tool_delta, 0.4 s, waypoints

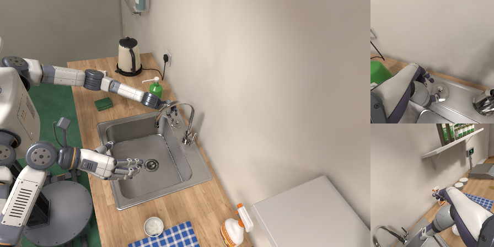R -94 645 398, 56 51 66, 79 -8 -61, 96, tips 15 -12 123, 21 106 124, 4 106 125, -13 107 122, -28 104 102. L 86 1053 928, 44 88 -21, -43 0 -90, 19, tips 15 -23 124, 15 -71 125, 6 -44 75, -10 -40 66, -21 -39 59. Base. Camera 2032, 11 76 64, 99 -14 0

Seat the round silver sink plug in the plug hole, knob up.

R500500500i500500500r500500500 L498493546500500500501t500500500i500500500m500500499r500500500l500500500 B500500500
